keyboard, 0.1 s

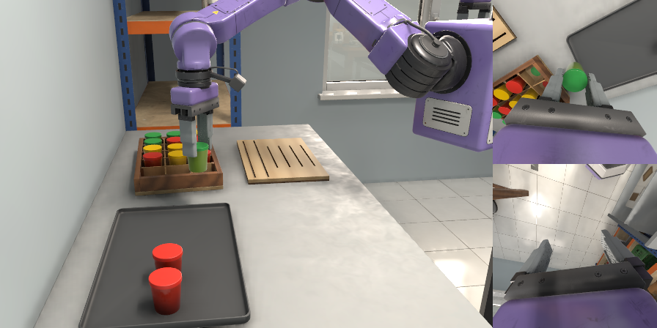R 709 124 1521, 0 100 0, -85 0 -53, 94. L -99 285 878, 0 100 -1, -48 -1 -88, 44. Base. Camera 425, 0 35 94, 100 1 0

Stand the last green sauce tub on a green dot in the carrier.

L> f1 w23 e1 x2
